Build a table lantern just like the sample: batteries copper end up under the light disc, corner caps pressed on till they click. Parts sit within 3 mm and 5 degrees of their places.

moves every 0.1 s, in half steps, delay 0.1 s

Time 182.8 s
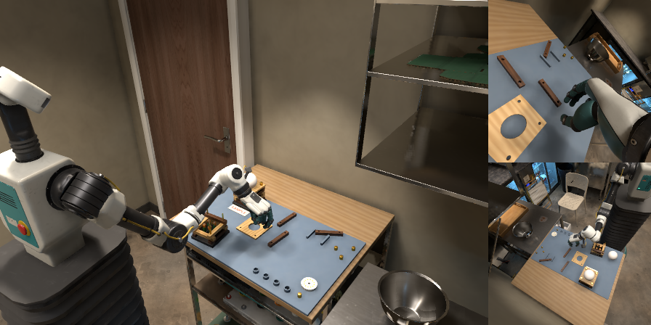C529 R506718524499600500588501452024t515527625i524566625m506567626r490540566l479538559e429690481

R537532481501544498500
R524542486500528500500
R510548493
R501538498
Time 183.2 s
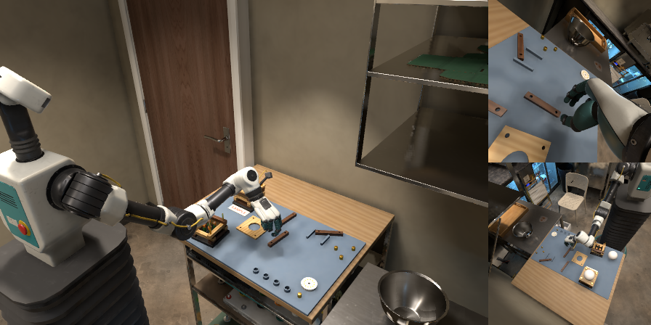C529 R514724521499600500569501427024t515527625i524566625m506567626r490540566l479538559e436682486

R498520499
hold
hold
R496512500499500497500
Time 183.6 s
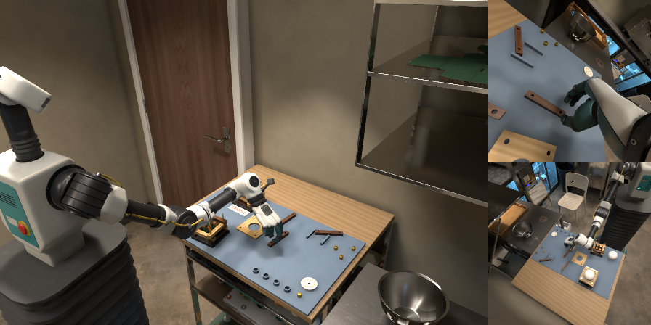C529 R515729520499600500568501427024t515527625i524566625m506567626r490540566l479538559e436682486

R496526500
R496538500499498497500
R497536501t500506500i500495500m500494500
R496526498
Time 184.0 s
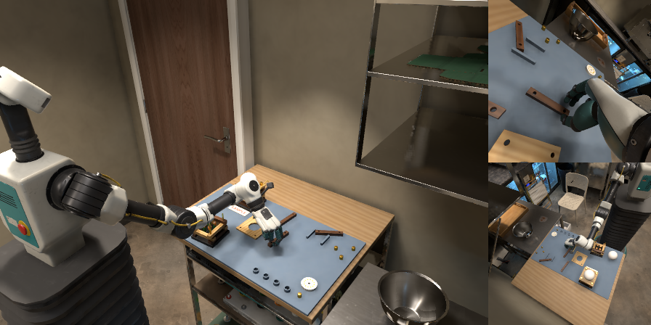C529 R515735521501600500568499427024t515527625i524566625m506567626r490540566l479538559e435682486

R496510498t500506500i500495500m500494500
R498500499t500506500i500494500m500494500
Rt500501500i500494500m500498499
Rt500503499i499499500m500497499
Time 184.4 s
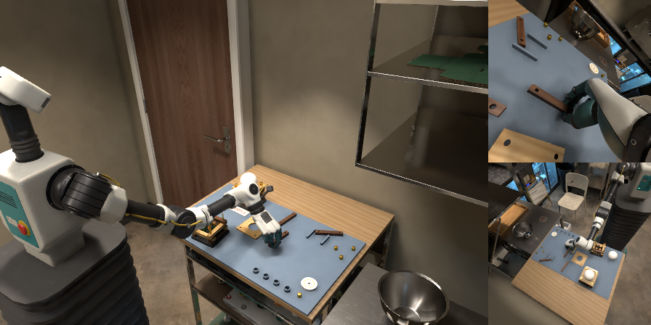C529 R515738521501600500568499427013t515532625i524560626m506560627r490540566l479538559e435682487

Rt501508497i499498498m500496497r500500499l500501499
Rt501513496i499496498m500494498r500500497l501501498
R496486498t502513496l501501497
R497462497t502512497r500500497
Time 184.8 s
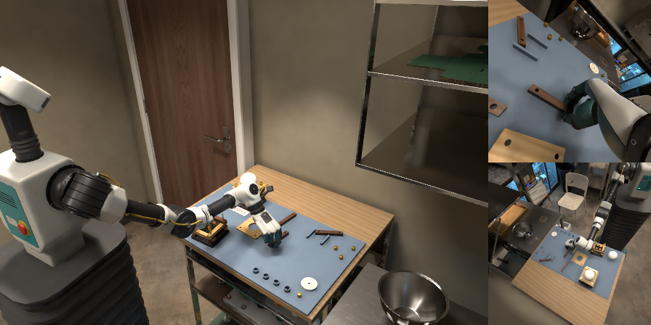C529 R514738521501600500569499427012t515533624i524560626m507560626r490540564l479539557e435682487

R495438498500498500500m499494497r500500497l500500498
R484424502500492500500i499495498r500500497l500500498
R472430505500478500500
R464444506500458500500r500500497l500501498
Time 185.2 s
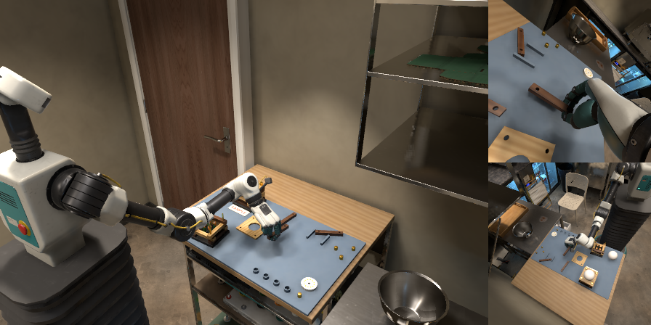C529 R513727521501600500571499430012t515533625i524560625m506560626r490540561l479540555e435683485

R458454506500444500500
R454458506500436500500m500495498r500501497l500501498
R448458508501436498500
R448460510501436498500
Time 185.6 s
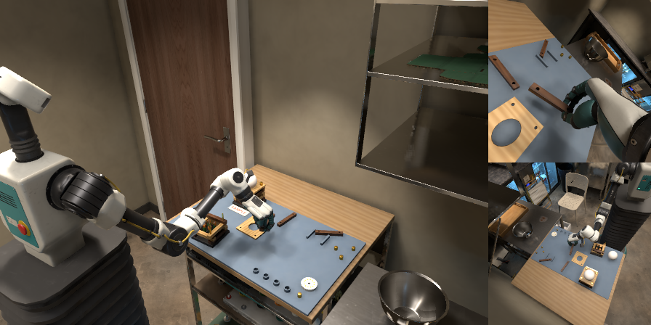C529 R505718522501600501592499461012t515533625i524560625m506560625r490541558l479541553e429692477

R446460509500436500500t500511496r499501499l500501499
R448460510500436500500
R448460510500436500500
R448460510502438501500t500511497r500502499l500500499
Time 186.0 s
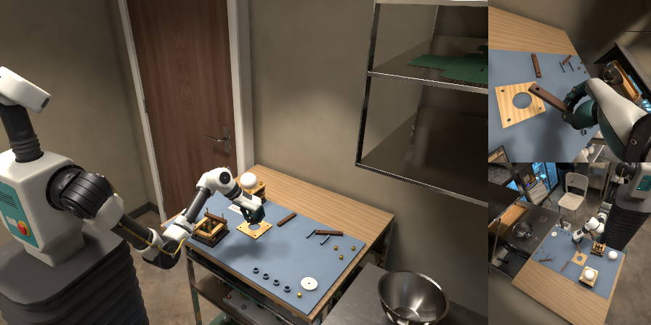C529 R495711524501600501600499503012t515533624i524560625m506560626r490542557l478542551e423698470

R455466508502446501500
R465472504502460501500
R479482504500474500500
R488490501
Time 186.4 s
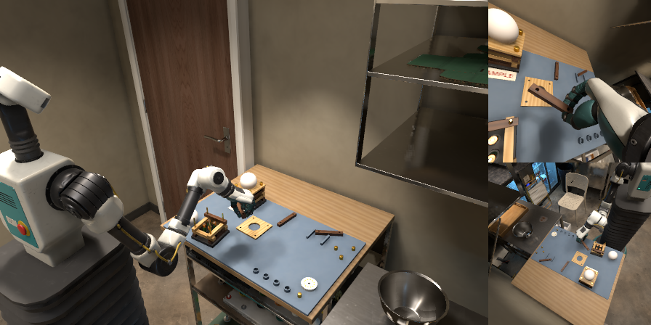C529 R488705526501600502594498535012t515533624i524560625m506560626r490543556l478542551e421700464

hold
hold
hold
B496500504
B484498516
